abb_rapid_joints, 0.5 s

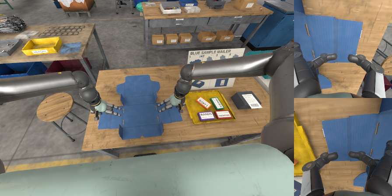R joints 92 43 -119 110 -63 -8 64, 456 -227 841, 0 0 -100, 0 100 0, 25, tips 0 -21 129, 23 103 129, 0 21 131, -23 103 129. L joints 85 47 -109 109 -70 -10 60, 459 240 842, 0 1 -100, 1 100 1, 25, tips 0 21 128, 23 -102 129, 0 -21 130, -23 -102 129. Torso joints 771. Base. Head -6 56. Camera 126 -7 1486, 55 -6 -83, -10 -99 0
T_ROB_R: MoveAbsJ [92.0,43.3,-118.7,110.2,-63.4,-7.8,64.5], vmax, fine, tool0;
T_ROB_R: g_MoveTo 24.6;
T_ROB_R: Set_thumb [0.0,-21.1,128.8];
T_ROB_R: Set_index [23.0,102.6,128.8];
T_ROB_R: Set_middle [0.0,21.2,130.8];
T_ROB_R: Set_ring [-23.0,102.6,128.8];
T_ROB_L: MoveAbsJ [85.4,46.6,-109.2,108.7,-69.9,-10.2,60.5], vmax, fine, tool0;
T_ROB_L: g_MoveTo 24.6;
T_ROB_L: Set_thumb [0.0,20.8,128.2];
T_ROB_L: Set_index [23.0,-102.3,129.3];
T_ROB_L: Set_middle [0.0,-21.4,130.5];
T_ROB_L: Set_ring [-23.0,-102.3,129.3];
Set_torso [771.4];
Set_base [0.0,0.0,0.0];
Set_head [-6.0,55.9];

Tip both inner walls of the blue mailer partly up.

T_ROB_R: MoveAbsJ [92.7,50.1,-119.1,110.9,-60.6,-5.8,58.1], vmax, fine, tool0;
T_ROB_R: g_MoveTo 26.4;
T_ROB_R: Set_thumb [0.0,-22.1,129.0];
T_ROB_R: Set_middle [0.0,21.3,130.8];
T_ROB_L: MoveAbsJ [86.9,53.1,-110.6,109.5,-65.7,-7.3,54.0], vmax, fine, tool0;
T_ROB_L: g_MoveTo 26.5;
T_ROB_L: Set_thumb [0.0,22.2,128.8];
T_ROB_L: Set_index [23.0,-101.5,130.1];
T_ROB_L: Set_middle [0.0,-21.5,130.4];
T_ROB_L: Set_ring [-23.0,-101.5,130.1];
Set_torso [768.5];
Set_head [-5.9,55.9];
